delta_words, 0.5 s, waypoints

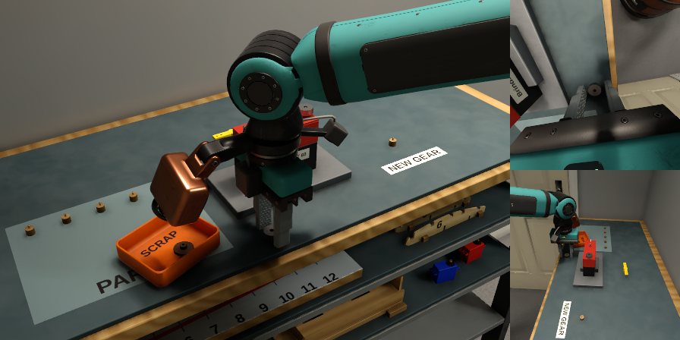R 13 495 588, 0 100 0, 52 0 -85, 34. Camera 520, -1 56 83, 100 2 0

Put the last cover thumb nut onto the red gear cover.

R up 8 tipaway 0 close 19
